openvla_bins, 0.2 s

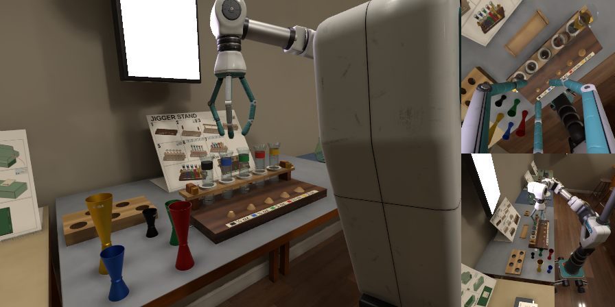R 5 -57 655, 4 98 20, 81 9 -58, 54, tips 0 -34 199, 29 17 199, -29 17 199. Base. Camera 308, -3 -98 -21

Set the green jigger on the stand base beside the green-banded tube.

101 151 101 128 128 128 79 128 128 128 128 128 128 128 128 128 128 128 128
